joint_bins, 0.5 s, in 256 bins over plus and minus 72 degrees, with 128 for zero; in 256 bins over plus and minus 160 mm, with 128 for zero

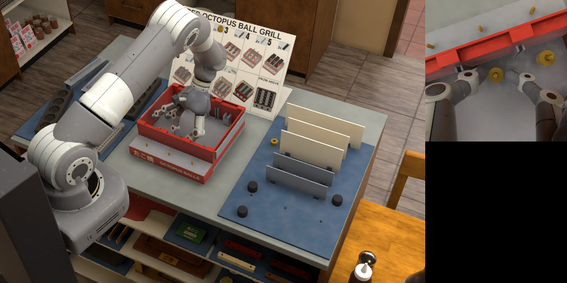R joints 5 61 19 85 -33 77 -84, 536 95 899, -48 4 -88, 18 98 -6, 26, tips 0 -26 176, 30 121 160, 0 24 178, -30 121 160. Torso joints 884. Base. Camera -349 -769 2146, 53 45 -72, 63 -77 -1

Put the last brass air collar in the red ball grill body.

129 118 128 131 128 135 129 47 128 127 128 128 129 127 128 129 128 128 129 127 128 128 128 128
